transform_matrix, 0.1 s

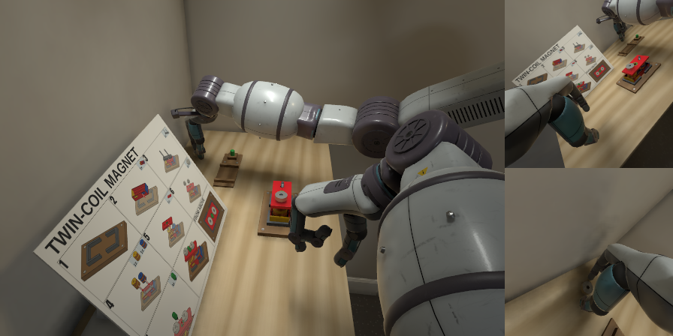R 956 -412 24, 0 0 -100, 62 -79 0, 26, tips 21 25 153, 22 90 155, 9 54 93. L 520 59 153, 1 0 -100, -98 18 -1, 29, tips 22 -24 154, 22 -92 155, 9 -54 92. Base. Camera 523 478 570, 22 -81 -54, -96 -27 0
right matrix: 0.785 0.619 -0.003 0.956 0.619 -0.785 -0.001 -0.412 -0.003 -0.002 -1.000 0.024; gripper: 0.026; thumb: 0.021 0.025 0.153; index: 0.022 0.090 0.155; middle: 0.009 0.054 0.093
left matrix: -0.177 -0.984 0.005 0.520 -0.984 0.177 0.000 0.059 -0.001 -0.005 -1.000 0.153; gripper: 0.029; thumb: 0.022 -0.024 0.154; index: 0.022 -0.092 0.155; middle: 0.009 -0.054 0.092
base: 0.000 0.000 0.000

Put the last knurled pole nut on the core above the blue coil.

right matrix: 0.785 0.619 -0.002 0.956 0.619 -0.785 -0.001 -0.412 -0.002 -0.001 -1.000 0.022; gripper: 0.024; thumb: 0.021 0.028 0.153; index: 0.022 0.087 0.154
left matrix: -0.177 -0.984 0.005 0.520 -0.984 0.177 0.000 0.059 -0.001 -0.005 -1.000 0.154; index: 0.021 -0.091 0.155; middle: 0.009 -0.055 0.092
